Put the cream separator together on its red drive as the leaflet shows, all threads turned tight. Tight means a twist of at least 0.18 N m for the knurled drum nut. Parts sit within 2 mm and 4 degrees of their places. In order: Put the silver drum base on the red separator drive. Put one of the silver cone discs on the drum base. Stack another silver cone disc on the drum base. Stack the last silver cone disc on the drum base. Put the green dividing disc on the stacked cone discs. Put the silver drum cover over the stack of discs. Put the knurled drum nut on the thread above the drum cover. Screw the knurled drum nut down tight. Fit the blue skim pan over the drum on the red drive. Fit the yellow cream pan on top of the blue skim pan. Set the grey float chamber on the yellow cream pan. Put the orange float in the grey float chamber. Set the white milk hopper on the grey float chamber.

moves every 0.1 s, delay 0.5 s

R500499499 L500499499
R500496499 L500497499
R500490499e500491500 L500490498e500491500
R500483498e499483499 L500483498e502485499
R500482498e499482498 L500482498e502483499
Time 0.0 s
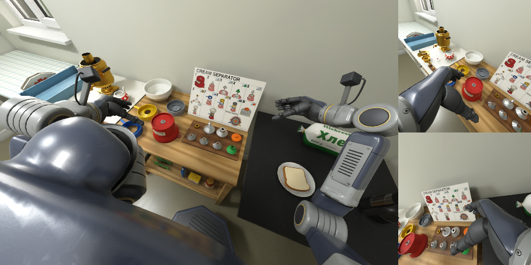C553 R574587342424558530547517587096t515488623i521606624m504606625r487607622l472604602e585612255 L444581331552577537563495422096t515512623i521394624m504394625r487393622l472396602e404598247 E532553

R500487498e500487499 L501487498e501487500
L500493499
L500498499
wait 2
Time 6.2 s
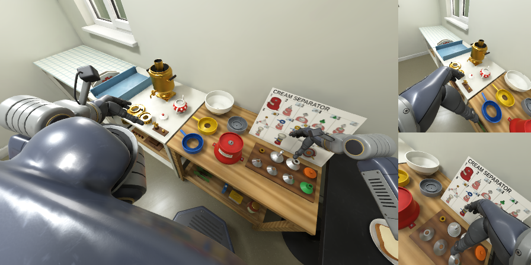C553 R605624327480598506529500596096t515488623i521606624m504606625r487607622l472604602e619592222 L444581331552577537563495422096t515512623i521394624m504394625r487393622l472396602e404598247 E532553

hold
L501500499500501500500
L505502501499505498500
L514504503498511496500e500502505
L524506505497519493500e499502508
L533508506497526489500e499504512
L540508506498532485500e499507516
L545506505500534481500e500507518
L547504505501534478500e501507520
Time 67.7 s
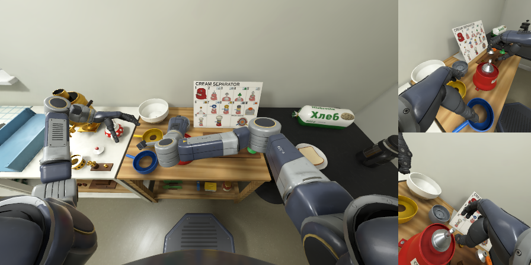C552 R477620347506590543497457590050t515514624i524579626m506579625r490540566l479539560e552584314 L419620345548582469445500416096t515512623i521394624m504394625r487393622l472396602e398605271 E500552

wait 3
Rt500499500i499501500m500499500
Rt500494501i498508501m499491497
Rt500484501i495517500m499474480
Rt500478499i493522498m500467461
Rt500480498i494518497m501475456
Ri496510498m501490469
Ri498504499
Rm500500495
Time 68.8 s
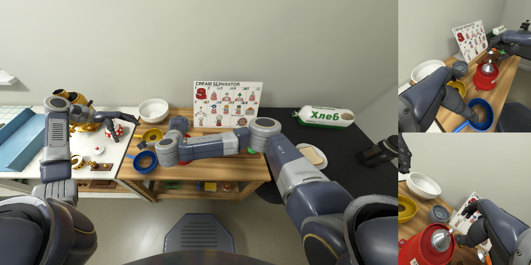C552 R477620347506590543497457590053t515511625i523584627m506574624r490540566l479539560e552584314 L419620345548582469445500416096t515512623i521394624m504394625r487393622l472396602e398605271 E500552

hold
R502494499t500512501i499492501
R504484499t501516501i500489501
R515484499500502502500t500514501i500488501
R531495500499506507500t500511500i500487500e528503498
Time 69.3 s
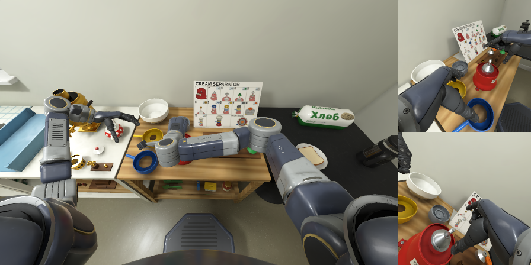C552 R477620347506590543497457590071t515489623i516606624m506544576r490540566l479539560e552584314 L419620345548582469445500416096t515512623i521394624m504394625r487393622l472396602e398605271 E500552

R545507502499509510500t500513500i500486500e542511492
R553515502498510512500t500513500i500487500e550517485
R556519502498511512500t500511500i500487500e554520478
R557520502498511512500t500501500i500496500e554517472
R557519501498511512500t501513498i502485498m500500498r500501498l500501498e554514467
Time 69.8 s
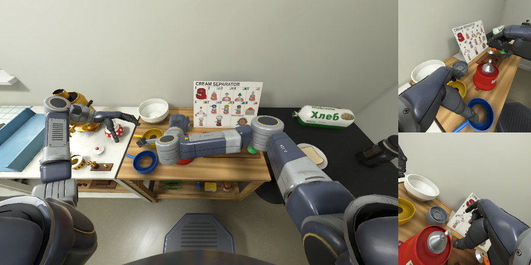C552 R480616347506590543499457590052t515503624i515595625m506544574r490540566l479539560e555583314 L419620345548582469445500416096t515512623i521394624m504394625r487393622l472396602e398605271 E500552

R557519501498511512500t500502500i500496500m500499500r499500500l500501500e552512462
R557520502499511512500t500503500l500500501e548509457
R557520502499511512500t500507499i500493499m500499500r499500500l500499500e544505453
R557519502498511512500t499500500i500501500m500501500r500500501l500499500e540502451
R557520501498511512500t500499500m500501500r501500500e534500450
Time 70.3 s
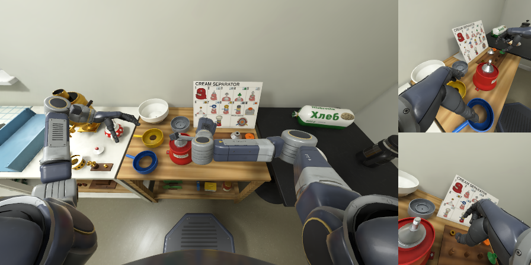C552 R510625349492591540527463589028t515517625i515576625m506544574r490540566l479539560e588593301 L418620345548582469445500416096t515512623i521394624m504394625r487393622l472396602e398605271 E500552

R558520501498511512500e529498450
R558519502498511512500e523496452
R557519502498511512500e517495456
R556520501498511512500i499501500e513494461
R552520501498510511500e509495468
